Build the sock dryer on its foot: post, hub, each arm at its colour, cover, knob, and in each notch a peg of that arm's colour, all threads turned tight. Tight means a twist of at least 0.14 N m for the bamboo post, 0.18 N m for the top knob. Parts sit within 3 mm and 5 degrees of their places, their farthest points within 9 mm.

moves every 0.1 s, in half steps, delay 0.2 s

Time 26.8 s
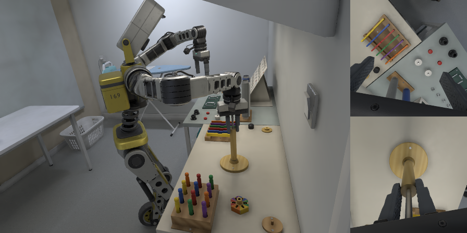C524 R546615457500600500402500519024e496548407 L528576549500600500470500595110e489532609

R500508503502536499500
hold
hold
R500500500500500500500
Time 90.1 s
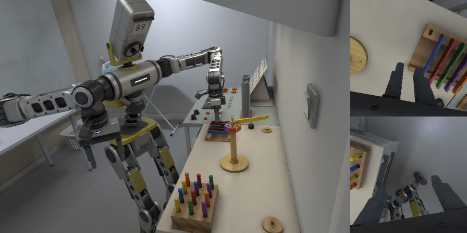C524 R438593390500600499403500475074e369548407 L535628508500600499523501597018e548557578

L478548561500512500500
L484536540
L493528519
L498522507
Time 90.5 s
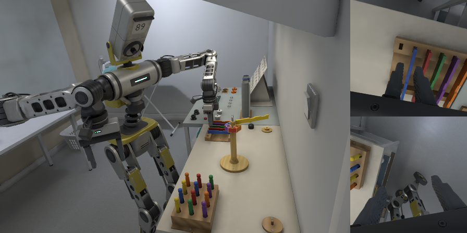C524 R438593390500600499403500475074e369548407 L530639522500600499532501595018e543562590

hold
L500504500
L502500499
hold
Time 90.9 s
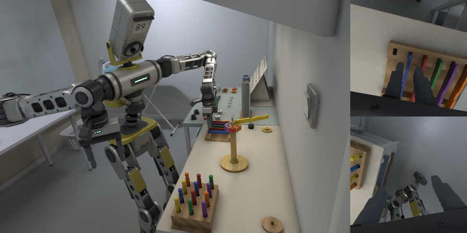C524 R438593390500600499403500475074e369548407 L530641523500600499532501595018e543563590

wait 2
L500510500
L500520500
L500528500
L500532500500500500497
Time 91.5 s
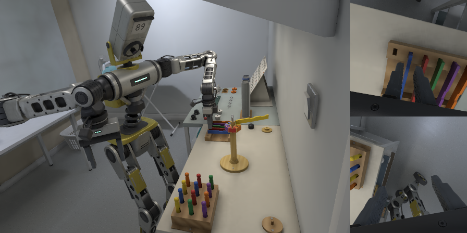C524 R438593390500600499403500475074e369548407 L530644523500600500532500595018e543563589

L500530500
L500522500
L500512500
hold
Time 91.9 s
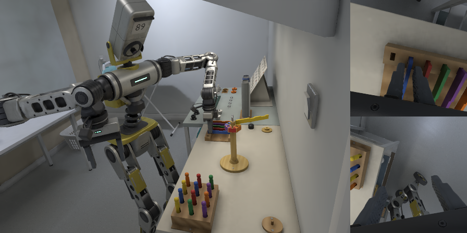C524 R439593390500600499403500475074e369548407 L530650522500600500532500595015e544565587

hold
L500500500500500500485
hold
hold
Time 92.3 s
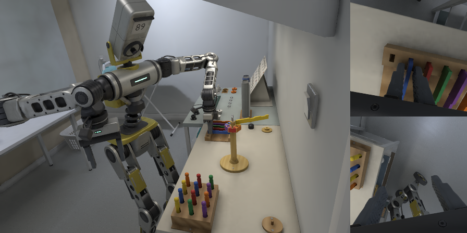C524 R438593390500600499403500475074e369548407 L530650522500600500532500595010e544566587

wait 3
L500496500
L500492500
L500490500
L500490500
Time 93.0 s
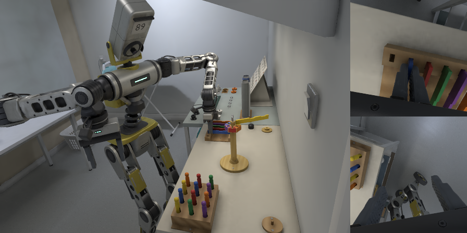C524 R439593390500600499403500475074e369548407 L530650522500600500532501595005e544565587

L500488500
L502488499
L502488499
L500488500
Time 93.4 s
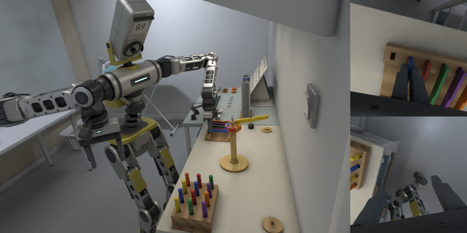C524 R439593390500600499403500475074e369548407 L530647523500600500532500595005e544565588

L498488501
L500490500
L500494500
L500496500
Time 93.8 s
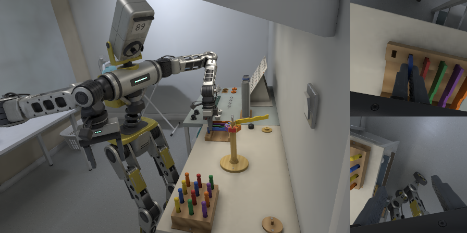C524 R438593390500600499403500475074e369548407 L530645523500600500532500595005e543564589

hold
hold
hold
L500492497
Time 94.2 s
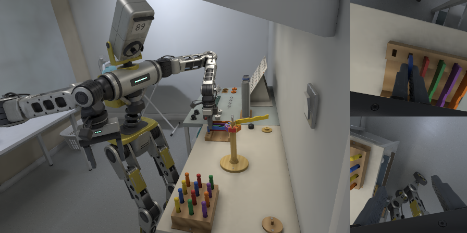C524 R438593390500600499403500475074e369548407 L530644522500600500532500595005e543564589

L500484494500502500500
L503472482500512500500e508484485
L506464466500526500500
L507458455502550499500
L507458452502574499500
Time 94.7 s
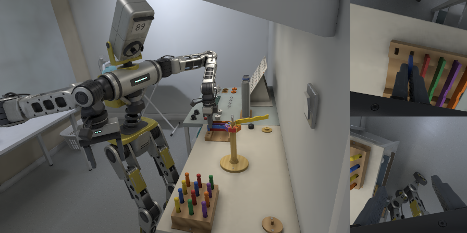C524 R438593390500600499403500475074e369548407 L531639520500600499538501593005e545561586

L507462455500586500500
L508466460500588500500
L506466461500590500500e510478465
L506466458500590500500e509476458
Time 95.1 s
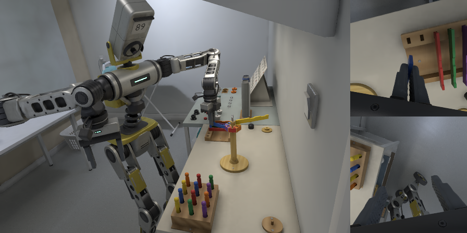C524 R438593390500600499403500475074e369548406 L532631510500600500581500559005e548558577

L506468458500590500500e508480460
L506468461500590500500
L506468461499590498500
L506468458499592498500
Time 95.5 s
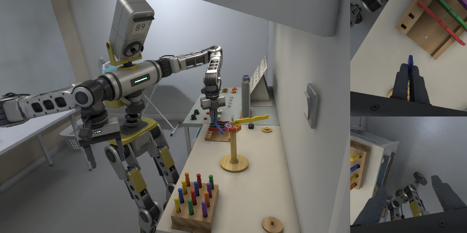C524 R439593390500600499403500475074e369548407 L534624501500600500600500496005e550553569

L506468458500592500500
L508468460500590500500e502484462
L506468461500590500500e500480463
L505468459499590498500
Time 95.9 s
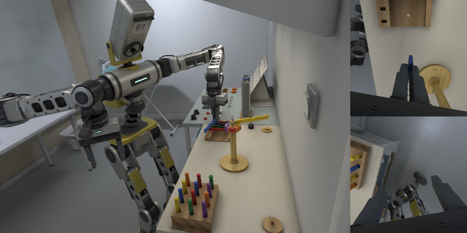C524 R439593390500600499403500475074e369548406 L535617492500600500575500434005e551551561

L506470458499590498500
L506468458500590500500
L506468458502592499500e496490459
L506470458500592500500e495486460
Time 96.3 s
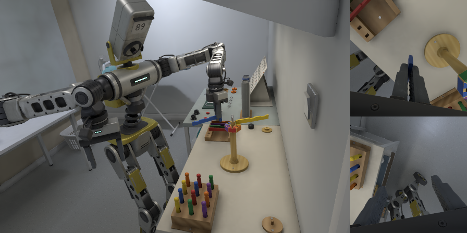C524 R438593390500600499403500475074e369548407 L536610483500600499517499401005e551549553

L508468457499590498500
L508466454499586498500
L507466450500572500500
L507470450500552500500
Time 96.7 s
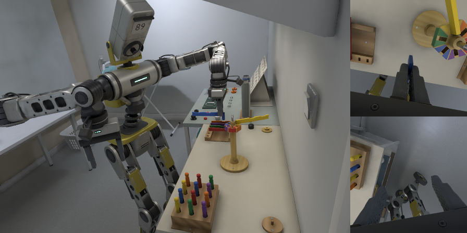C524 R439593390500600499403500475074e369548407 L538603474500600500452500412005e549546544

L507482462499528498500
L506498476499510498500
L505514488500502500500
L505524493
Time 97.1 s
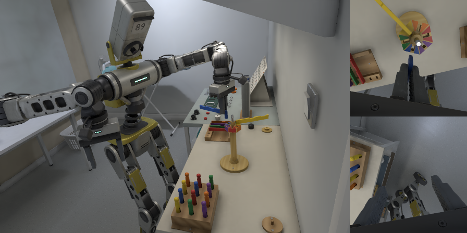C524 R438593390500600499403500475074e369548407 L539597464500600500426500433005e547546536

L503518497
hold
hold
hold
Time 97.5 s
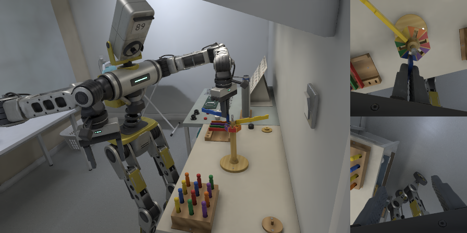C524 R439593390500600499403500475074e369548407 L540601463500600500426500433005e548547535

L503502497
L505506496
L503510497
L502510499e499496498
L500510500
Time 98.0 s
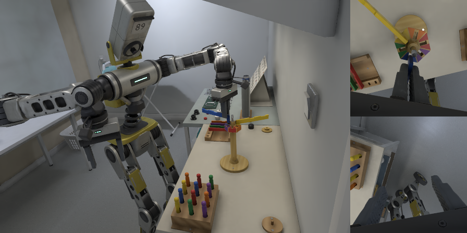C524 R438593390500600499403500475074e369548407 L541602463500600500426500433005e548548535

L500510500
L500510500
L500510500
L500512500
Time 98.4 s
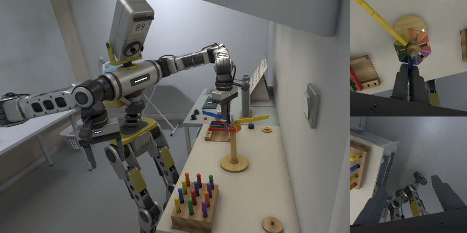C524 R438593390500600499403500475074e369548407 L541604463500600500426500433005e547548534

L500512500
L500510500
L500508500
L500506500
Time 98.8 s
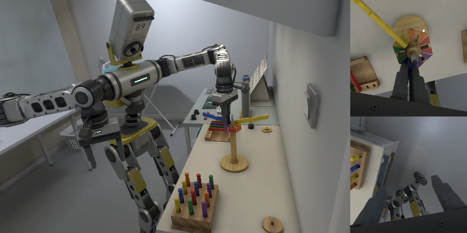C524 R439593390500600499403500475074e369548407 L541606462500600500426500433005e548549534

hold
hold
L500502500500500500510
hold
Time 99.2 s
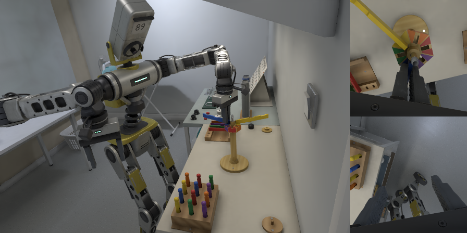C524 R438593390500600499403500475074e369548406 L541607462500600500426500433005e548550534

hold
hold
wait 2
L500486500
L500474503
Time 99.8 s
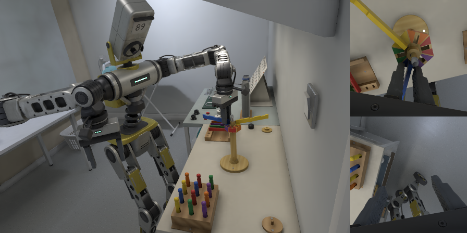C524 R438593390500600499403500475074e369548407 L541608463500600500426500433015e548550534

L500472506
L498476513500498500500
L496482532500486500500
L494488555500472500500
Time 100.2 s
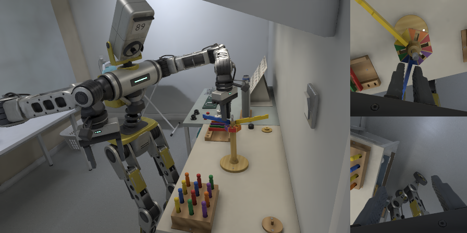C524 R438593390500600499403500475074e369548407 L541603463500600500426500433015e548547536

L493492569500448500500e510488565
L491494573501424502500e507486570
L490500569501414502500
L492504565501410502500
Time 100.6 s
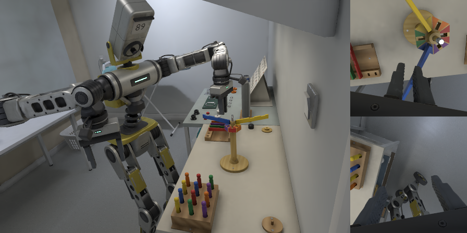C524 R439593390500600499403500475074e369548407 L539600476501600499449500414015e550545549

L493506560500410500500
L493506560500410500503e496498561
L493508560501410502500e495500562
L493512560501410502500e492504559
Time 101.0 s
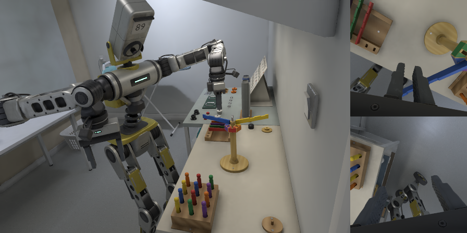C524 R439593390500600499403500475074e369548407 L537601490501600499513499401015e550545563

L492516559500410500500e491508560
L492518559500410500500e488512557
L494522558501410502500e486514558
L494526555501410502500e485518557
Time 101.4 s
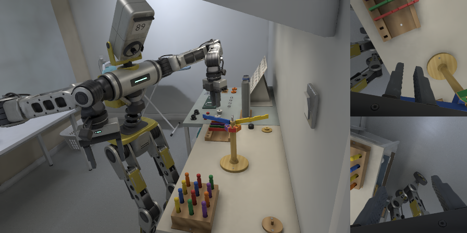C524 R439593390500600499403500475074e369548407 L536604503500600499572499431018e548547576

L493530553500410500500e481516552
L493534550500410500500
L495538546500410500500
L495542544501410502500
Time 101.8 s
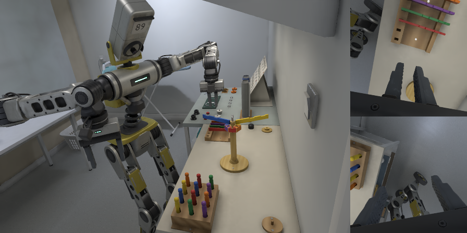C524 R438593390500600499403500475074e369548407 L534610515500600500600500491018e544551587

L495546541501410502500
L494550536500410500500
L496556529500412500500
L498564525500414500500
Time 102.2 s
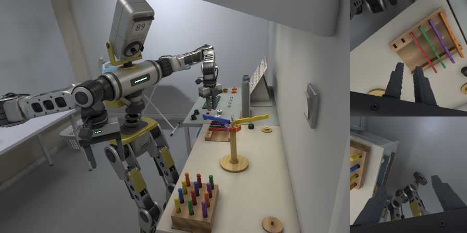C524 R438593390500600499403500475074e369548407 L533619524500600500583500556018e539557596

L498572520500428500500
L499576514500448500503e503512497
L500560506499472498500e506506492
L500538500
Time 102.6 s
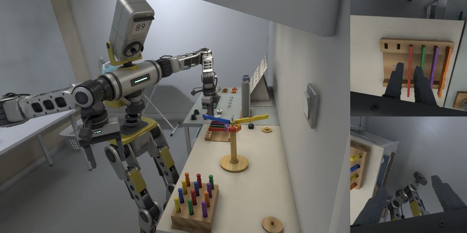C524 R438593390500600499403500475074e369548406 L533634529500600500539500592018e538560598

L500518500
hold
L500500500
hold
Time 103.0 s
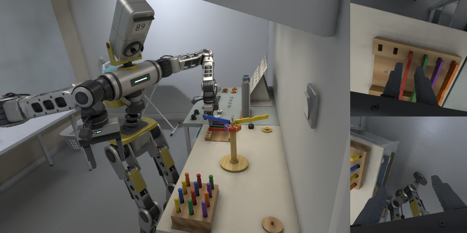C524 R438593390500600499403500475074e369548406 L533641529500600500532500595021e539561597

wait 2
L500510500500500500497
L500520500501500502495
L500528500
L500532500
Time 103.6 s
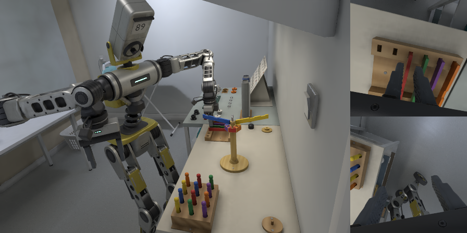C524 R438593390500600499403500475074e369548407 L532643529500600500532500595016e540562596

L500530500
L500522500
L500512500
hold
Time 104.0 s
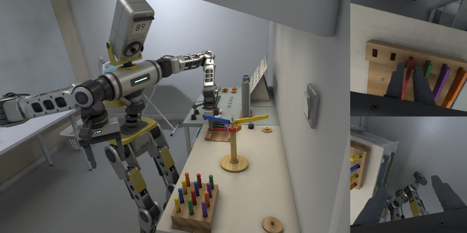C524 R439593390500600499403500475074e369548406 L533650529500600500532500595016e541563594

hold
L500500500500500500484
hold
hold
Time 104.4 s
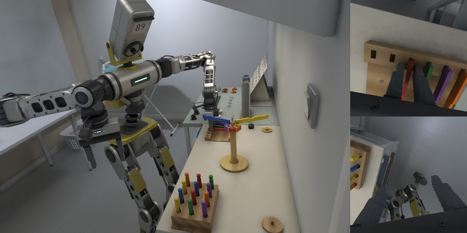C524 R438593390500600499403500475074e369548407 L532650529500600500532500595005e541563593

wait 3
L500496500
L500492500
L500490500
L500490500
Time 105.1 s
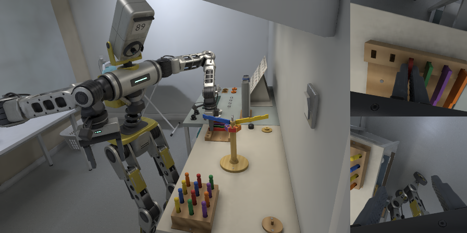C524 R439593390500600499403500475074e369548406 L533649529500600500532500595005e541563594

L500490500
L500488500
L500488500
L501488502
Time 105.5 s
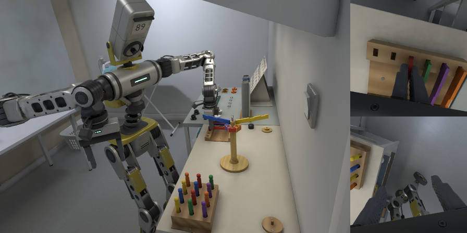C524 R439593390500600499403500475074e369548406 L532647529500600500532500595005e540563595

L500488500
L500490500
L500492500
hold
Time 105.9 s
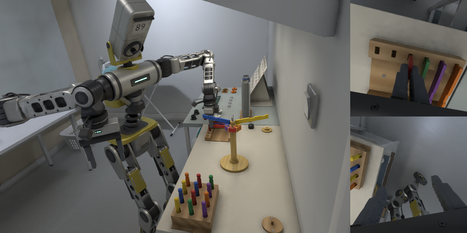C524 R438593390500600499403500475074e369548407 L533644530500600500532500595005e540562596

L500500500
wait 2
L500488500
L500470500
L500442494499504498500
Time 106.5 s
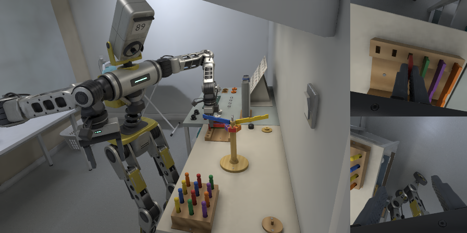C524 R439593390500600499403500475074e369548406 L533644530500600500532500595005e539562596

L501418489500512500500
L503400479500526500500
L504390465500540500500e513466481
L506390451500548500500e524454457
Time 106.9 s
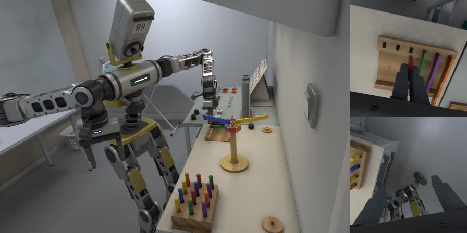C524 R438593390500600499403500475074e369548407 L533630528500600500538500592005e538559598

L507396437500552500500
L508406425501556502500
L509414414501556502500
L511426404500554500500
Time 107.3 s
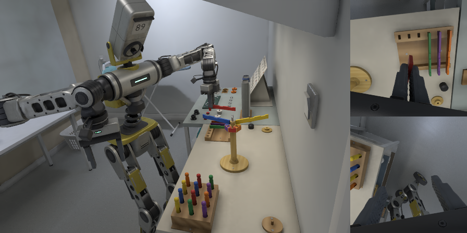C524 R438593390500600499403500475074e369548407 L534606516500600499569500573005e544549586

L510436397499554498500
L511446392499554498500
L512456388500554500500
L514468383500556500500e496478386
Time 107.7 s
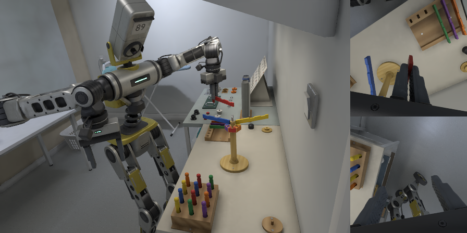C524 R439593390500600499403500475074e369548407 L536591495500600500592500539005e548540563

L516480382499556498500e487484388
L517494381499554498500e480498389
L516508382499550498500e473508390
L516528395499540498500
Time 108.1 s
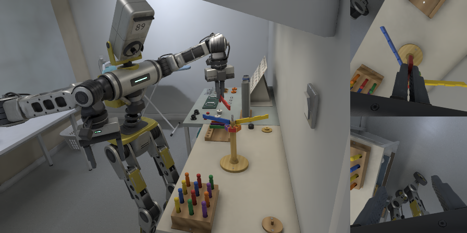C524 R439593390500600499403500475074e369548406 L539584470499600501600501498005e546537538

L517546415499528498500
L517560449497516500500
L514564480499508498500
L510552499
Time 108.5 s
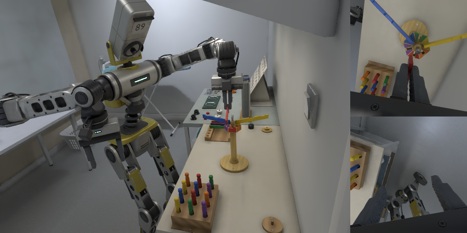C524 R438593390500600499403500475074e369548407 L542591449499600501596501471005e540543520

L505536506499500498500
L502518506
hold
hold
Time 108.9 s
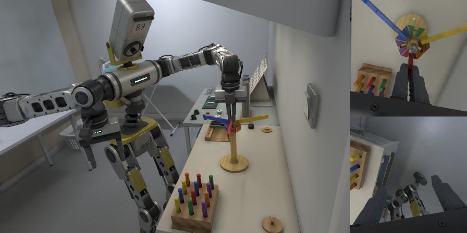C524 R439593390500600499403500475074e369548407 L543601449500600500595500469005e542547521

hold
L501502502
L503504503
L501508504
L500510503
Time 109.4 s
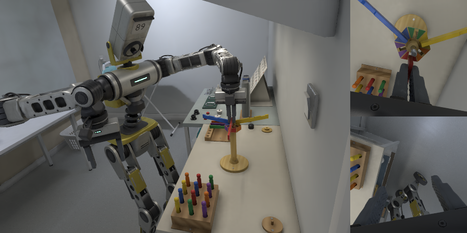C524 R438593390500600499403500475074e369548407 L544601449500600500595500469005e542547521

L500512500
L500512500
L500510500
L500510500
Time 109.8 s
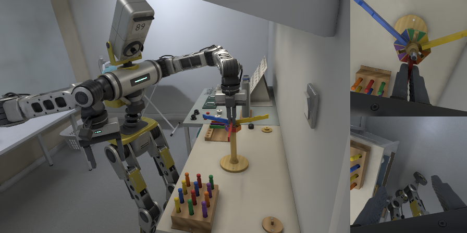C524 R438593390500600499403500475074e369548407 L544604449500600500595500469005e542548522

L500512500
L500512500
L500510500
L500510500
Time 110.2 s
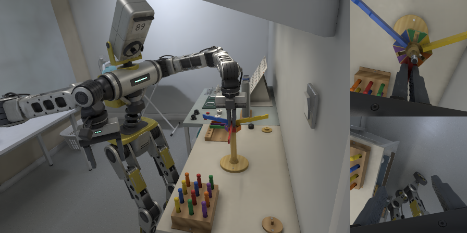C524 R439593390500600499403500475074e369548407 L544606449500600500595500469005e542549522

L500508500
hold
hold
L500502500500500500510
